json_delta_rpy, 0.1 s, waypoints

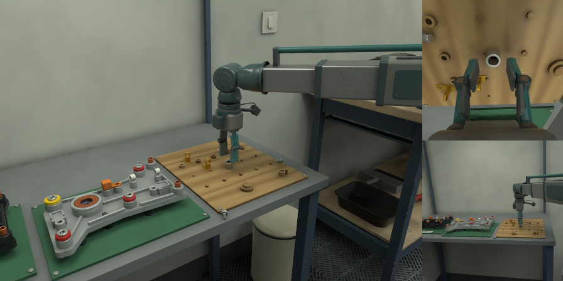R 389 -588 46, 0 0 -100, 0 100 0, 42. Base. Camera 916 139 464, -50 -78 -38, -84 55 -1

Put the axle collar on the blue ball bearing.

{"arm": {"position": {"x": -1.7, "y": 1.1, "z": -18.0}, "rotation": {"roll": 0.0, "pitch": 0.0, "yaw": 2.5}}, "base": {"forward": 0.1, "left": -0.2, "turn_left": 0.0}}
